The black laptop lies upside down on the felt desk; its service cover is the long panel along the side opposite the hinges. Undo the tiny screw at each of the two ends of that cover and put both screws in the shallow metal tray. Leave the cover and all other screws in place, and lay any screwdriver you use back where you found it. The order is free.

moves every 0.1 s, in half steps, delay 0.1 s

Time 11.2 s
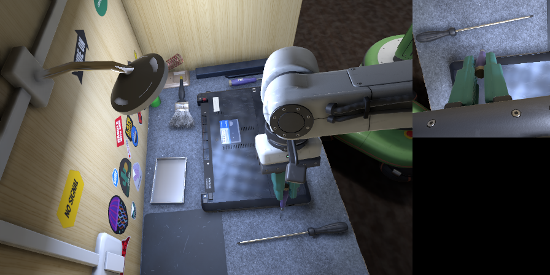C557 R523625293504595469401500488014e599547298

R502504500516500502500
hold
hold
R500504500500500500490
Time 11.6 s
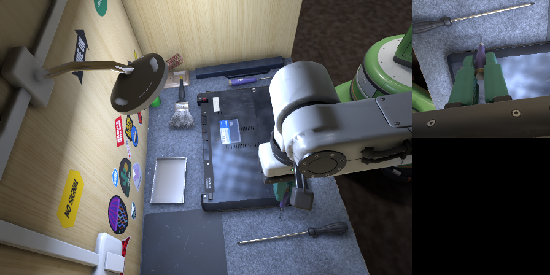C557 R523625293501599484401499488014e603550297

hold
R502504500
hold
hold
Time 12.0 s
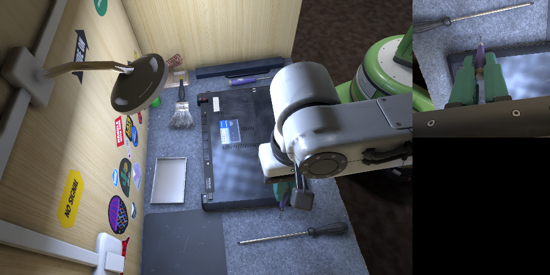C557 R523625293501599484401499488014e603551297

hold
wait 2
R502492500501516496500
R502478500503534494500
R502456500507556491500
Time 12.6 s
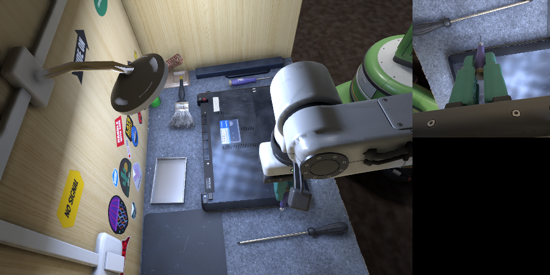C557 R523624293501599485400501496013e603551297

R500444502509576491500e508476499
R498448514511590490500e504474501
R496462527513596492500e500488500
R494482531513598494500e498504500
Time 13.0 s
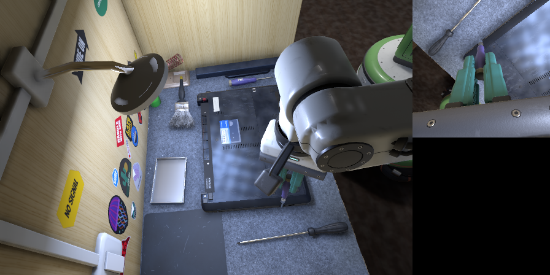C557 R523614295501600491414505551013e604546297

R494500527512594496500e496512501
R496512519510574499500e498518500
R497508510508552501500
R501506504504526501500
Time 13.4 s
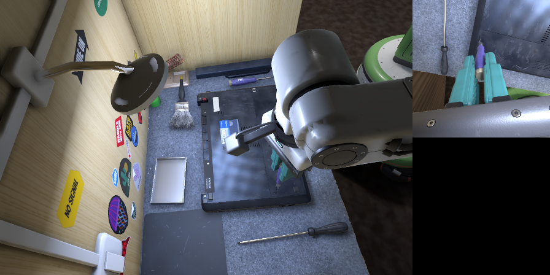C557 R522614300500600499458501591013e604548297

R500502502500508500500
hold
hold
R500506500500504500500
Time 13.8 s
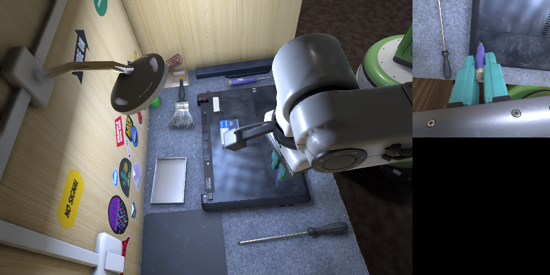C557 R522615300500600500465500594013e604549297

R500512500500508500500
R500512500500506500500
R500510500
R500510500
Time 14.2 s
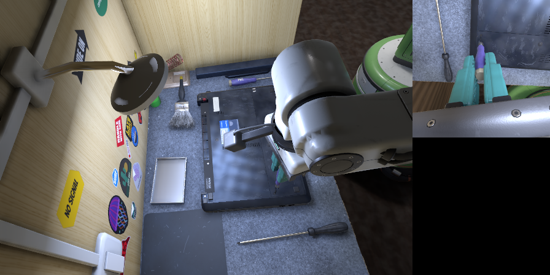C557 R522617300500600500469500595013e604551297

R500512502
R500518502
R500522500500496500500
R500522500502474500500
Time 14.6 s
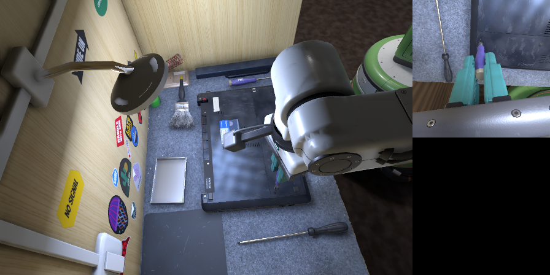C557 R522617300500600500469500595013e604551297

R500522500502450500500e500506500
R500522502500430500500
R500522502500418500500
R502522502500408500500
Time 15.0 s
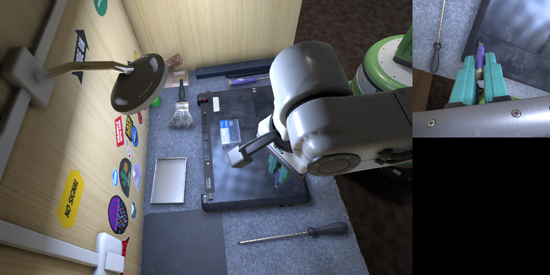C557 R521617300500600499435500576013e603550297

R502522500502410500500e498506500
R502522500502440500500
hold
hold
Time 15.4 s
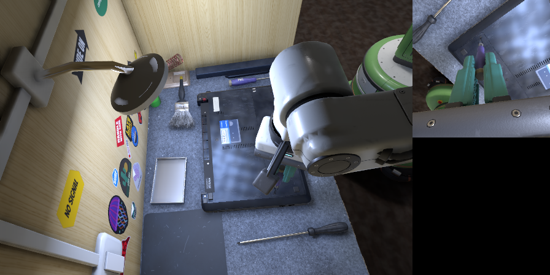C557 R521617300500600500407500536013e603550297

hold
R500514502502450500500
R500506500502400500500e498498500
R500504500502378500500
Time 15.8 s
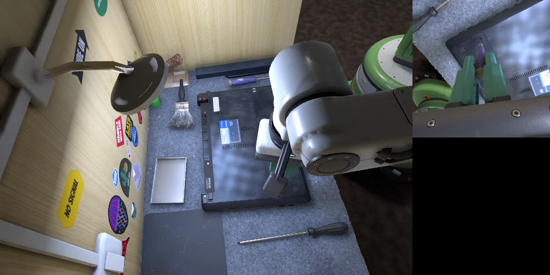C557 R521617300500600499401500512013e603550297

R500504500500376500500
R500504500500376500500e500498500
R500504500500376500500
R500504500500376500500e502494500
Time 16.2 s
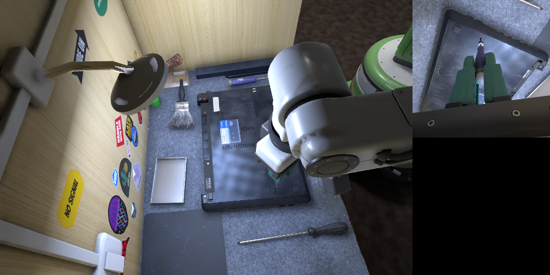C557 R521617300500600500428500430013e603549297

R500504500500376500500e500488502
R500504498500376500500
R500504498500376500500e500498500
R502504498498376500500
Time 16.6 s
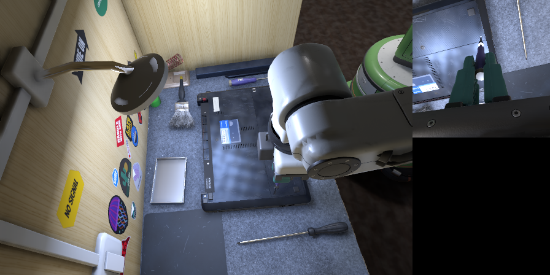C557 R521617300501600500510500400013e602547297

R502504500498376500500e502492500
R502504500500378500500e502486502
R502504500500378500500
R502504500498376500500
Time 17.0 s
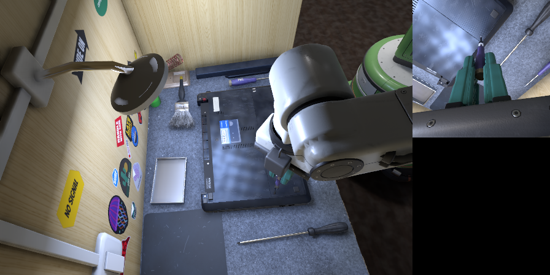C557 R521617300500600501584500445013e603545297

R502504500498376500500e500490500
R504504499500376500500e498482502
R502504500500378500500
R502504502500378498500
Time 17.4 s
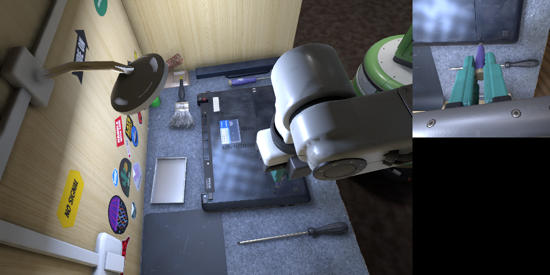C557 R521617300499600501595500532013e603542298

R502504502500376498500e496488503
R502504502500376498500
R502504502500386498500e495482505
R502498502500428498500
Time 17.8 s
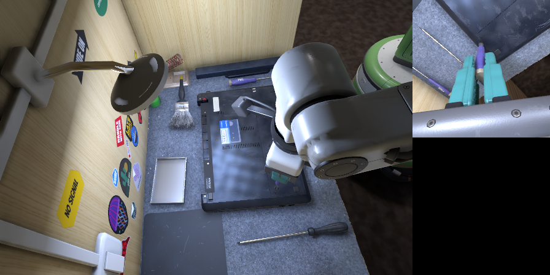C557 R521617300499600501535500594013e603540298

R502494502500480498500
R500492500500544500500
R500494500500594500500e502510498
R502500498500618500500
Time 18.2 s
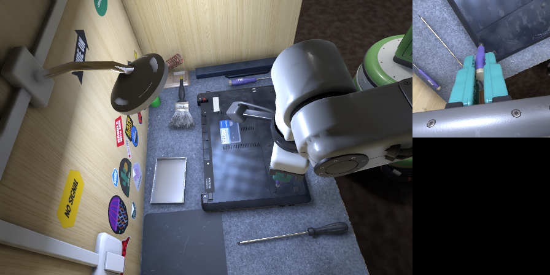C557 R522616300500600501537500593013e602539298

R500500498500622500500e502510498
R500500498500622500500
R498498498500622500500
R498500498500622500500e502514498
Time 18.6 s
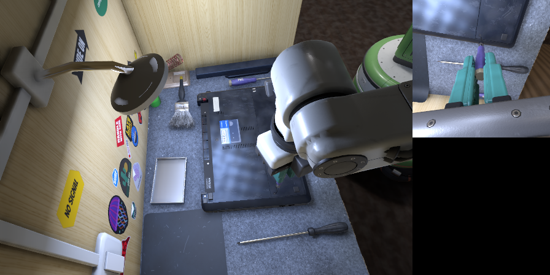C557 R522616300500600500595500530013e603541298

R500500500500622500500
R498498502500622502500e502504500
R498500500500622500500
R498498500500622500500e500508500
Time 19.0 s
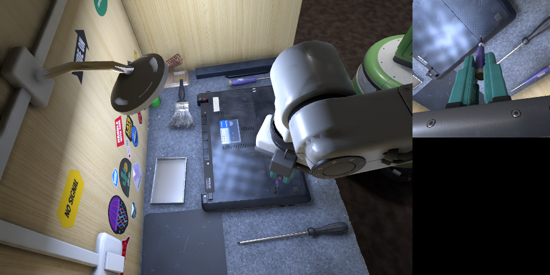C557 R521616300500600500583500444013e603544297

R498498500500622500500
R500500502500624500500e500512498
R498500502500624500500e500510498
R498500502500622500500e500502500
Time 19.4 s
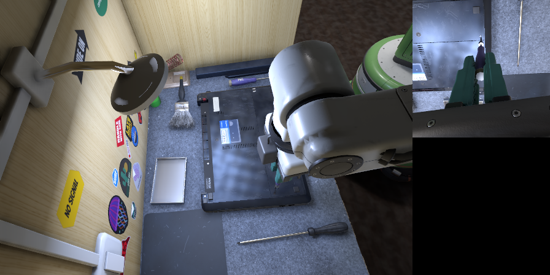C557 R521616300500600500508500400013e603547297

R500502502500622500500
R500500502500622500500e502506500
R500496502500622500500
R500498502500622500500e500504500
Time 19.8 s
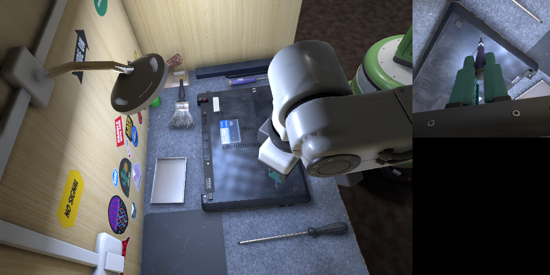C557 R521616300500600500427500431013e603548297

R502500502500624502500
R502498502500624502500e506508497
R502500502500622500500
R502500502500622500500e498500500
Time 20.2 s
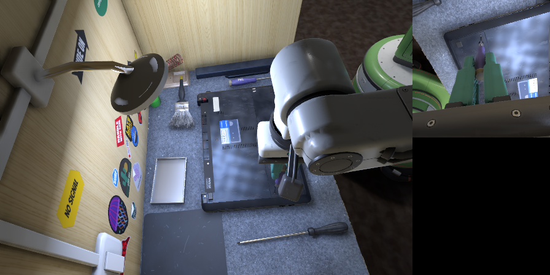C557 R521616300500600500401500514013e603550297

R502500500500622500500
R502498500500622500500e500502500
R502500500500614500500
R502500500500574500500
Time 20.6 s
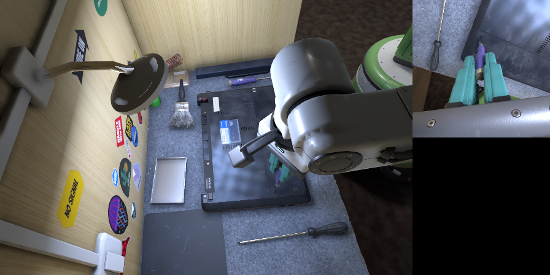C557 R522616300500600500448500586013e604550297

hold
hold
R500500500500500500500
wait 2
R498504500
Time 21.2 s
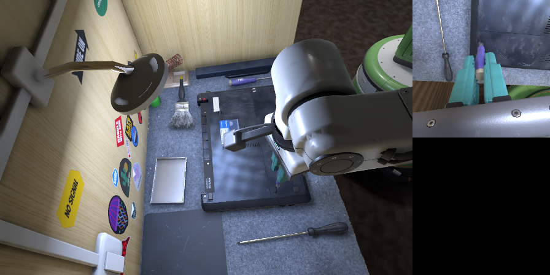C557 R522616300500600500469500595013e604551297

R496508499500492500500
R496506499500450500500e496498501
R500504500500406500500
R500504500500382500500e502494502
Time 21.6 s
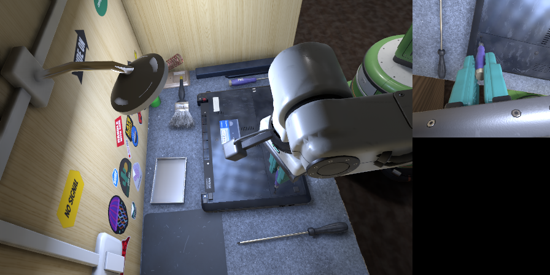C557 R521617300500600500447500585013e603552297

R502504500500378500500
R500504500500378500500e502498500
R500504500500378500500
R500504500500378500500e498496500
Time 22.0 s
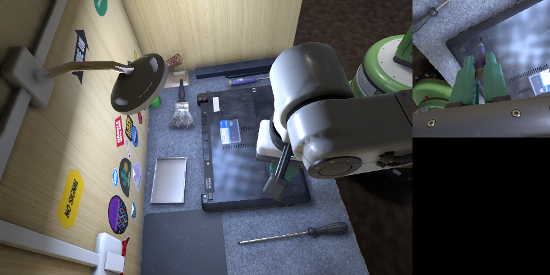C557 R521617300500600500401500512013e603551297

R500504500500378500500
R502504500500378500500e500494500
R502504500500376500500
R502504500500376500500e500494500
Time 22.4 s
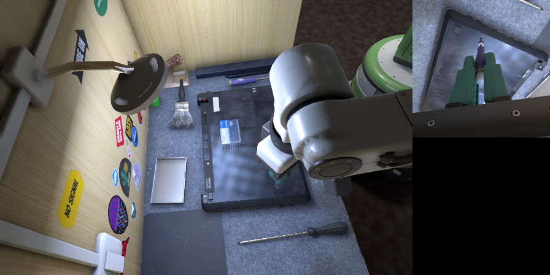C557 R521617300500600500428500430013e603550297

R500504500500378500500
R500504502500378498500e498488502
R500504502500378498500
R500504502500378500500e502494500
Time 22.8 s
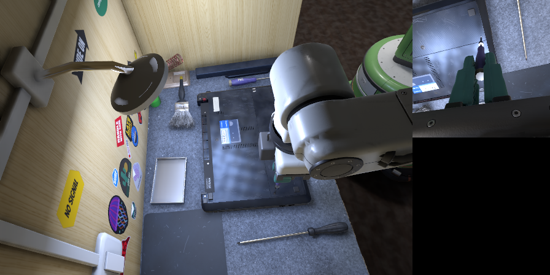C557 R521617300500600500510500401013e603548297

R502504500500378500500
R500504500500378500500e498488502
R500504500500376500500
R500504502498376498500
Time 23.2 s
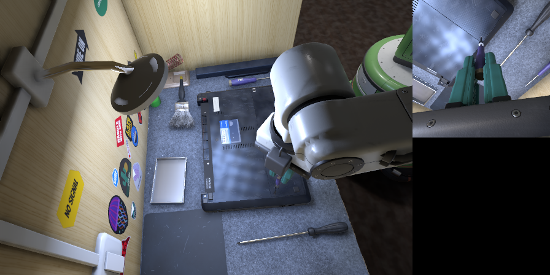C557 R521617300500600501584500446013e603546297

R502504500500378500500e498492500
R502504500500378500500
R502504500500378500500e496484503
R500504502500378498500
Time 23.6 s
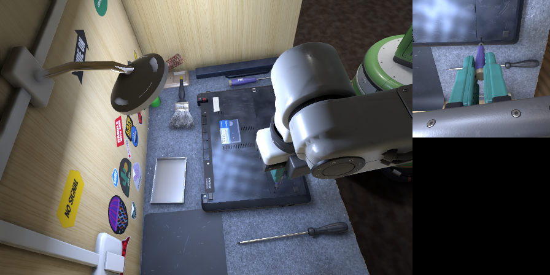C557 R521617300499600500595500532013e603544297

R500504500500378498500
R500504500500376498500e495486505
R500504500500384500500
R500498502500428500500
